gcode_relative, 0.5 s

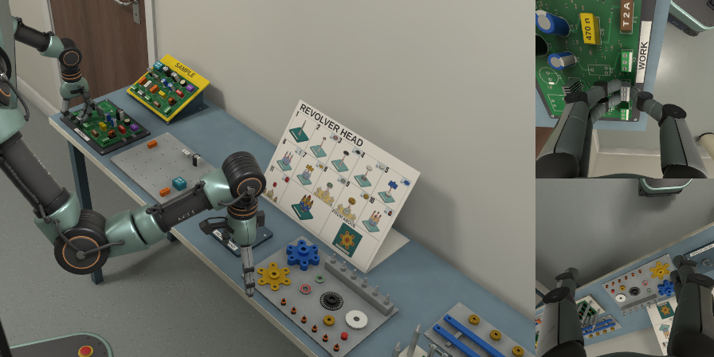R 509 -358 243, 0 0 -100, 0 100 0, 126, tips 0 -75 146, 12 74 147, -12 74 147. L 242 571 27, 2 1 -100, -91 -41 -2, 9, tips 0 14 145, 12 -12 146, -12 -12 147. Base. Camera 229 -1244 1245, 27 72 -64, 95 -30 6

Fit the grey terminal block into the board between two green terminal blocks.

T2 G91 G1 X1.4 Y0.4 Z-2.7 A0.0 B0.0 C0.0 S0.0
